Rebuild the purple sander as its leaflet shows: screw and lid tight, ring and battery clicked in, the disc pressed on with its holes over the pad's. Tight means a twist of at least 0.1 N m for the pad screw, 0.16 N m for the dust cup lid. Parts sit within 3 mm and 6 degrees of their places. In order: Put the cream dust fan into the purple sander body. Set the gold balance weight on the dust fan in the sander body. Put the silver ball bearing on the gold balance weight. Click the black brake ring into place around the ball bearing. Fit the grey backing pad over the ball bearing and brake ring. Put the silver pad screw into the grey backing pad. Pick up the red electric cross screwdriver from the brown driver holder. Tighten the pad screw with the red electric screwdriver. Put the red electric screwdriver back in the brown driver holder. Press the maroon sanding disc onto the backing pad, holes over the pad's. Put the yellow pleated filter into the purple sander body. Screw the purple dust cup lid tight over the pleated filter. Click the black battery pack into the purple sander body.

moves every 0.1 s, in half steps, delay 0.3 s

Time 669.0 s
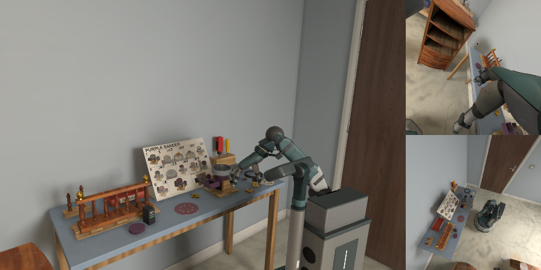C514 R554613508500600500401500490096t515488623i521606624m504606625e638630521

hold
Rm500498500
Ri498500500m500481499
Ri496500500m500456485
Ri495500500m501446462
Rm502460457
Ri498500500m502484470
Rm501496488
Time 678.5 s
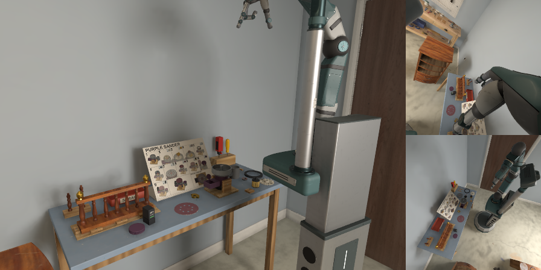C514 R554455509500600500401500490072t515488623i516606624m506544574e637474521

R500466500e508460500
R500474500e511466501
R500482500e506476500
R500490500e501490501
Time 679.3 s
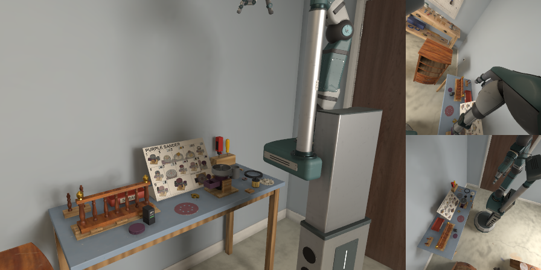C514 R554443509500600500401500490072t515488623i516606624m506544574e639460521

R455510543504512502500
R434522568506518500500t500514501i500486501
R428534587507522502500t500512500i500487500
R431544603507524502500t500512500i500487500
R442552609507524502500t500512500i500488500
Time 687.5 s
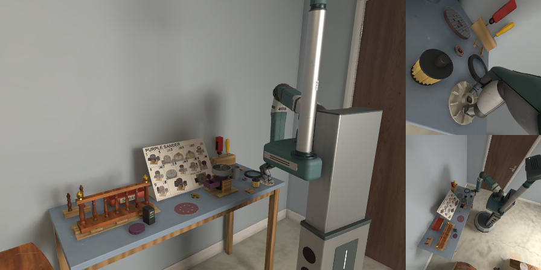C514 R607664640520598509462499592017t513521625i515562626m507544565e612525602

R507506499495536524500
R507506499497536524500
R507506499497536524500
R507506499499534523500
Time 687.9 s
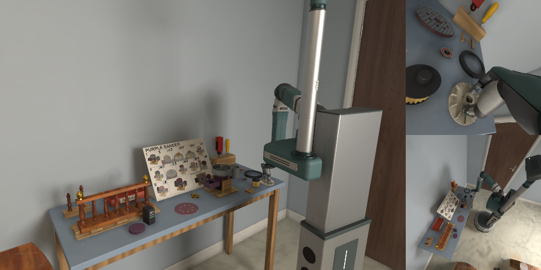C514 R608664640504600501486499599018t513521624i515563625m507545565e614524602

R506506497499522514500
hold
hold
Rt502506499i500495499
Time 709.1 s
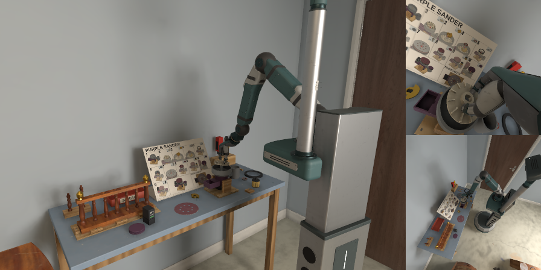C514 R534622610484598491454501589017t516522624i516563626m507545564e579488568

R500518500
R500510500
hold
Rm500500501
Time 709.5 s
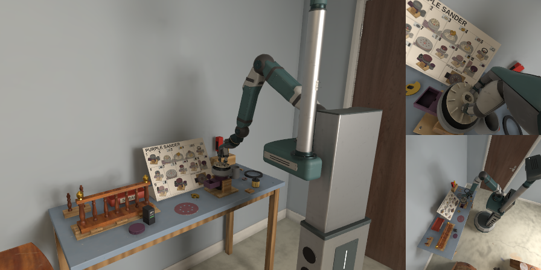C514 R534625610486599492451500587017t516522624i516563626m507544565e578490570

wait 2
R500508500
R500518500
R500522500
R500522500
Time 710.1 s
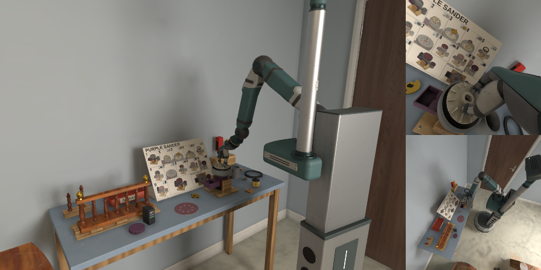C514 R534626610486599492450500587017t516521624i516563626m507544566e577491570

R501522499
R500522500
R500514500
hold
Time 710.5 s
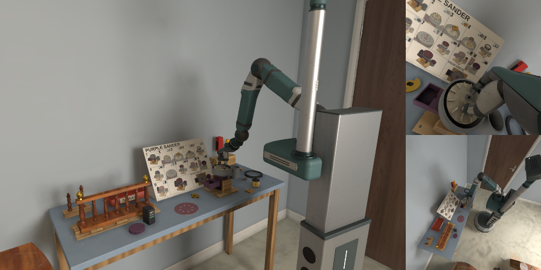C514 R534630610486599492450500587017t516521624i516563626m507544566e575495572

hold
Rt500505499i500495499
Rt500502500i500498500
Rt500499500i500501500
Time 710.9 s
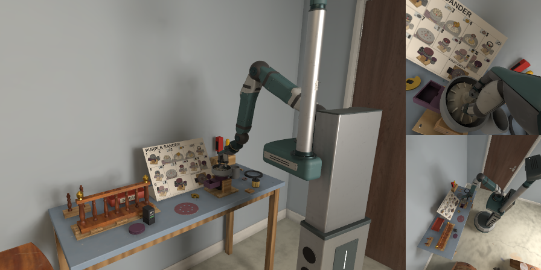C514 R534633610486599492450500587017t516521624i516563626m507544566e574497573

Rt500497500i500503500
Rt500495500i500505500
Rt500494500i500510500m500500502
Rt500497500i500508500m499501504
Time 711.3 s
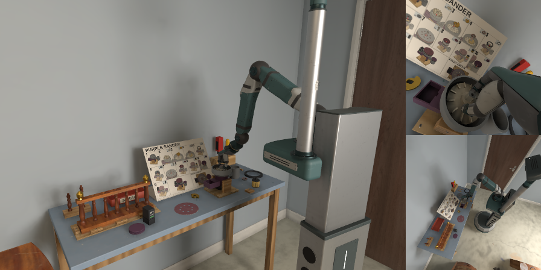C514 R534633610486599492450500587018t515521625i515564626m507544566e574497573

Rm499500506
Rm500499505
Rt499498500m500500502
R500498500i500499499m500500502
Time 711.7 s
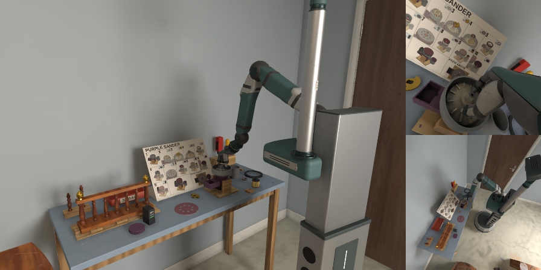C514 R534633610486599492451500587026t516518624i515573626m507544568e574497573

R500486500
R500470500
R500446500t500501500
R501428499t500503500
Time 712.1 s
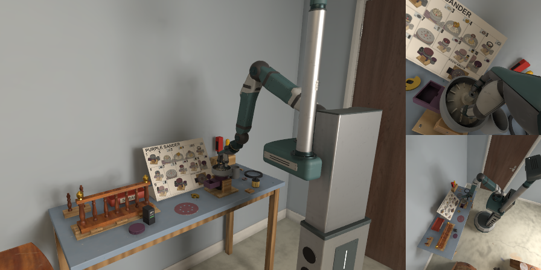C514 R534633610486599492451500587026t515518624i515574626m506544573e574497573

R500416500
R501420499
R500448500
Rt500501500
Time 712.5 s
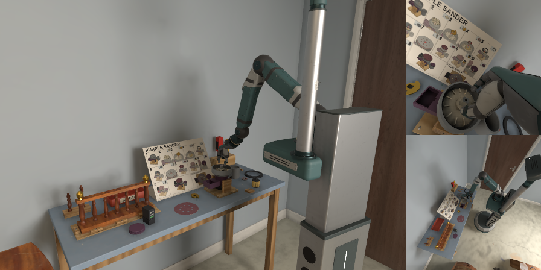C514 R534623610486599492451500587026t515517624i515574625m506543574e578489569

hold
hold
hold
Rt500497501i500505502
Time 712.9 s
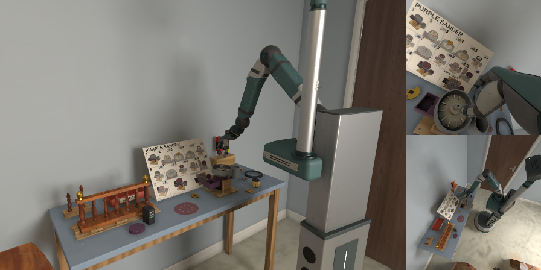C514 R534612609486599492451500587024t515519624i515574625m506543574e583481563

Rt500487502i499515502
Rt500477500i500524500
Rt500474498i500525497
Rt500481497
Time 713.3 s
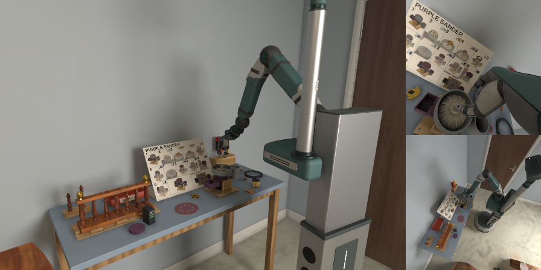C514 R534612610486599492451500587025t515519625i515575626m506543574e583481563

hold
hold
hold
R479492489501490499500t500505501i500495501
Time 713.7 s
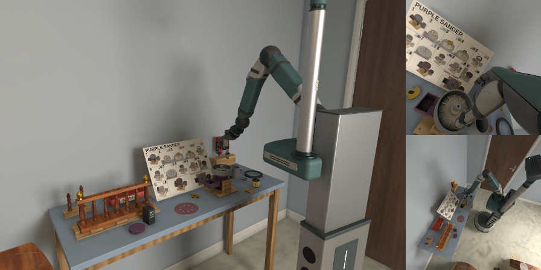C514 R534612610486599492451500587067t515491624i515604624m506544574e583481563

R456488475504480496500t500511501i500489501
R431498460509466492500t500514501i500485499
R415516448515456489500t500512497i500487493
R408534446519450488500t500511491i500486484
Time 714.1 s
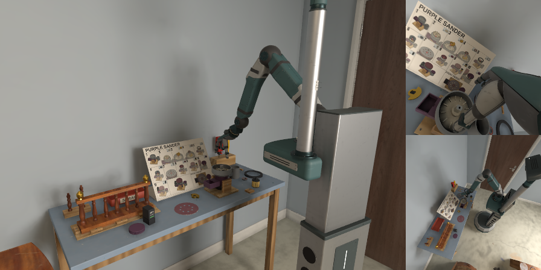C514 R531611608487599493447499585066t515491624i515602625m506544574e583481562

R411548446520448487500t500512484i500495492
R419564449520448487500i500497492
R427576452523450487500t500503494i500499498
R438588459525452488500t500501501i501496497m500500499
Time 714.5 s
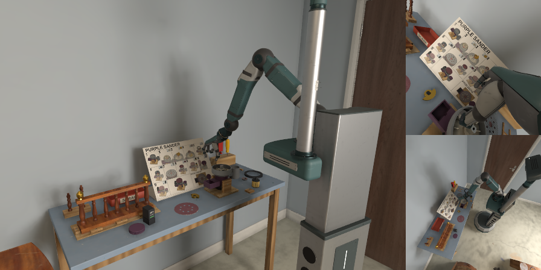C514 R515616599496600501423497563038t515509619i515581614m506544574e574484559

R451596466523456490500t500500499i500499498m500500501
R465602473522462491500i500500499m500500501
R476604479520468493500
R485592487514476495500
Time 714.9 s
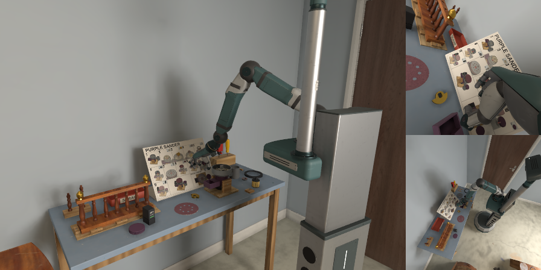C514 R501632591503598518405497532031t516514610i516578610m506544574e561498558

R493572493510484496500
R499540496m500500499
hold
hold
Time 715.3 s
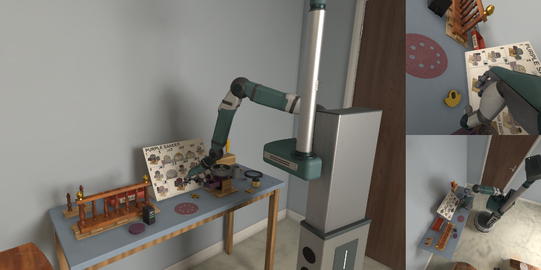C514 R497652588503595530401500511032t515515608i516579609m506544575e551516558

hold
R500524500
R501548501499502501500
R501554501
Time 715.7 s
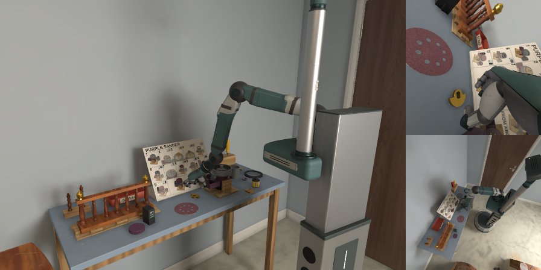C514 R497655587503595532400500509032t515515608i516579609m506544574e549521559

R501546501499502501500
R501538501
R500530500
R500518500
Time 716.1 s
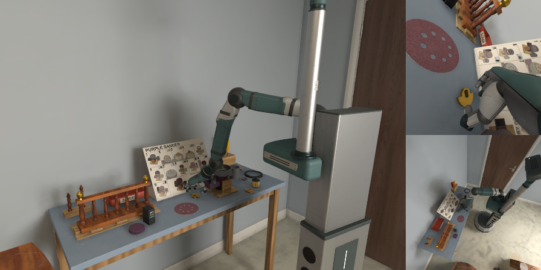C514 R497664588503595531401500510032t515515608i516579609m506544574e548528559

hold
hold
Rt501504499i501495499
Rt501505498
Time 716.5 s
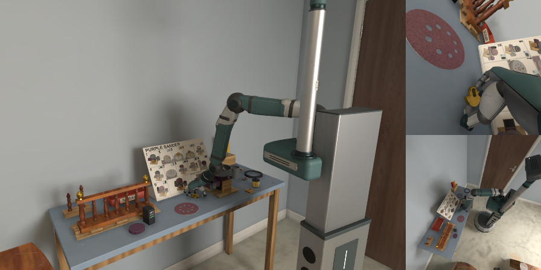C514 R497669588503595531401499511031t515515608i516579609m506544574e547534560

hold
Rt500503500i500497500
Rt500501499i500497499
Rt500503499i501496498m500500497
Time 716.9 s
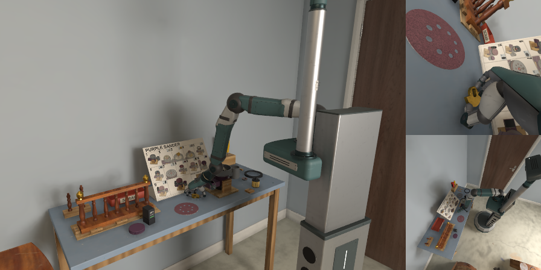C514 R497669588503595531401499511026t516518607i516575608m506544574e547534560

hold
Ri500497499m500500497
Rm500500497
Rm500500497
Rm500500497
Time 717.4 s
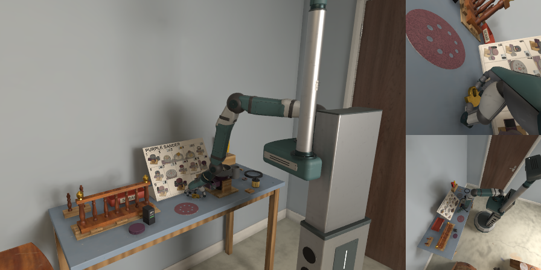C514 R497669588503595531401500511025t516519606i517574607m506544572e547534560

hold
Rm500500497
hold
R500500500507492499500
R500500500516484499500
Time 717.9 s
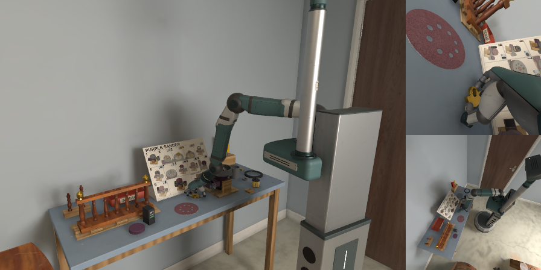C514 R497669588503595531401500511025t516519606i516574607m506544567e547534560

R500500500518480500500
R500500500518480500500
R500500500513488499500
hold
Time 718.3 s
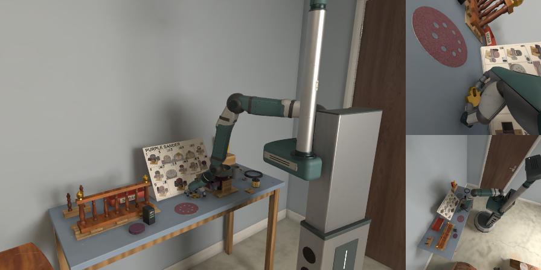C514 R497669588501593537400500503025t516519606i516575607m506544565e547534560

hold
R501492499500500500500t500504499i500495499m500501499
R499482501t500505499i501494499
R484464512m500501498
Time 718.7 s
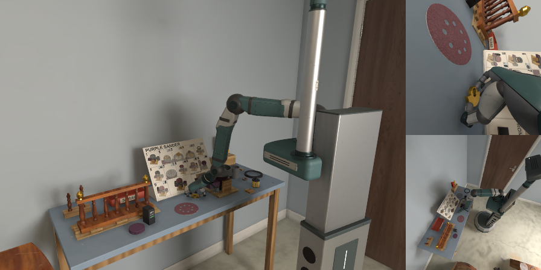C514 R496669588498590544400500496025t516519606i516575607m506544565e547535559

R469444523t501506499
R463420531500502500500t500505499
R470402538499506501500t500506499
R486392545499508501500
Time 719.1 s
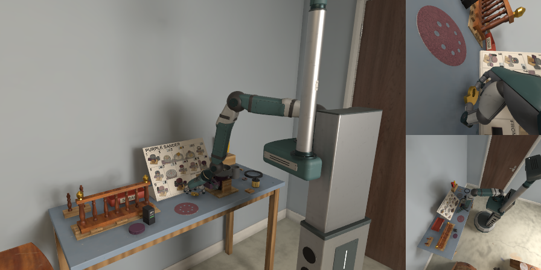C514 R494664590498590544400500496025t516519607i517573607m506545563e547532559

R504392553499510501500t500506498
R524402559499514501500
R542414567499516501500
R566430564499518501500
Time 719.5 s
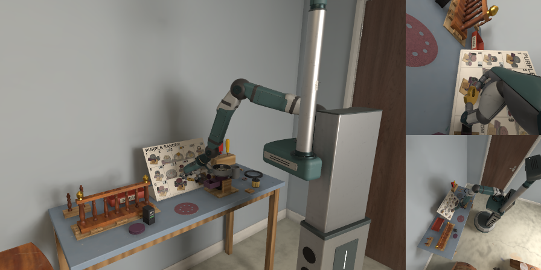C514 R489644598499590544400499500024t516520607i517573607m506545563e551518560

R588448553500520500500
R606466534500518500500
R615480514500518500500
R619494497500516500500
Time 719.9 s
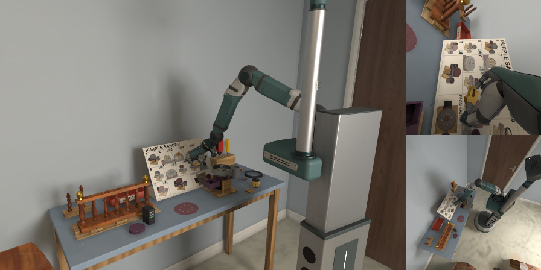C514 R500627610503590543401498512024t516520607i517573607m506545563e560503563

R615504487499516499500
R594514482499512499500
R569518484500508500500
R539514489
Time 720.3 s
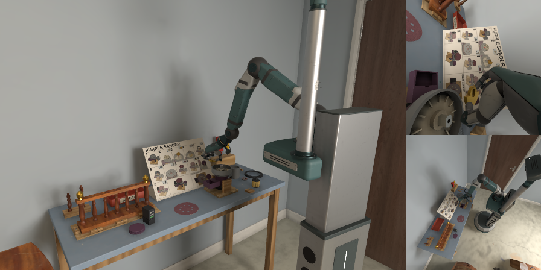C514 R523624612508591542403497524024t516520607i517573607m506545563e570493565

R517506498
hold
hold
hold
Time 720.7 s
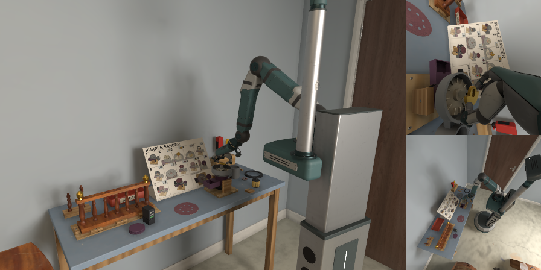C514 R535626609510591541404497529024t516520607i517573607m506545563e574492568

hold
R497510506504494496500
R495520507509490495500
R497522506507492496500
R499518501
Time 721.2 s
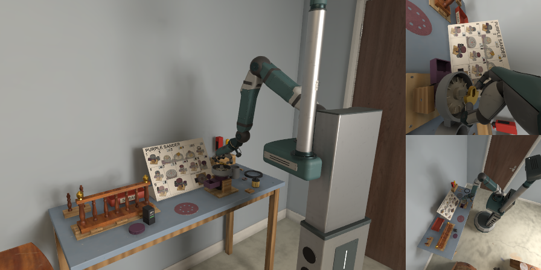C514 R536627609510591541404498528024t516520607i517573607m506545563e574492568

R500512500
hold
hold
R500498500
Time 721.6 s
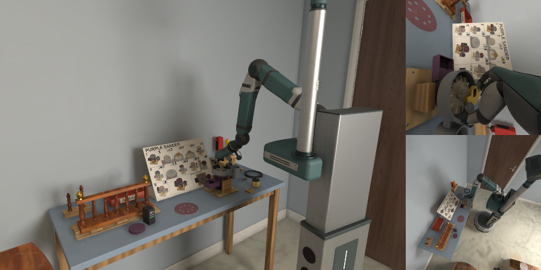C514 R535630610510588545403499524024t515520606i517574607m506545563e572495570

R500488500
R501488501
hold
hold
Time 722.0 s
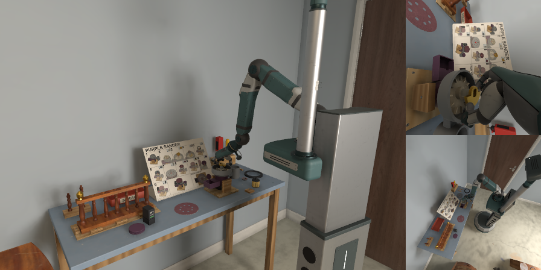C514 R535629610510589545403499524024t516520606i517574607m506545563e572495570

hold
R500504497500498497500
R503510494500496494500
R503514497
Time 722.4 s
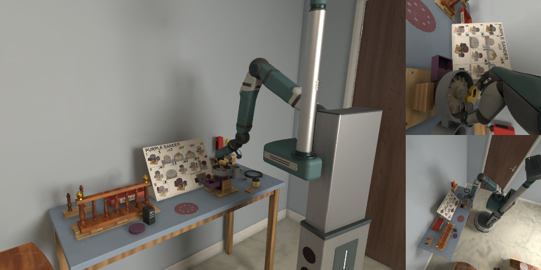C514 R535628610510589545403499524024t516520607i517574607m506545563e573494569

R501512499
R500508500500500500500
hold
hold
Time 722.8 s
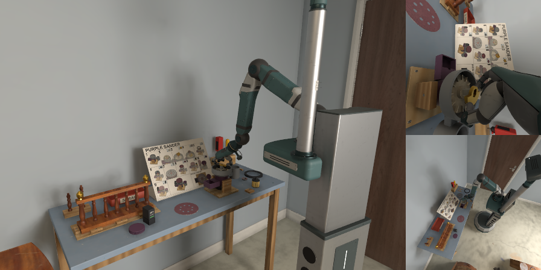C514 R536630610511588546402501522024t516520607i517573607m506545563e572495569

R499500501
R499502501
R499512501
R499522501
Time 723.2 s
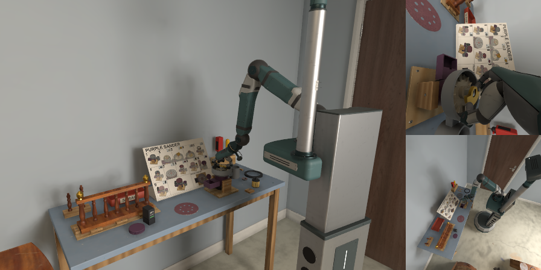C514 R536631610512588546402502522024t517520607i517573607m506545563e572496570

R499520501
hold
hold
Rt502503500i500498499
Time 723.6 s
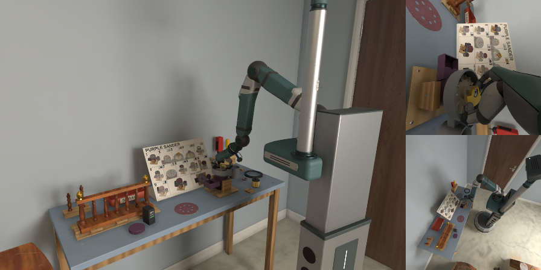C514 R536633609511588546402501522024t516520606i517574607m506545563e571497570

Rt501502500
Rt500501500i500499500
Rt499499500i500501500
R496506504t498497501i500503500
Rt499495504i499505500
Rt500496503
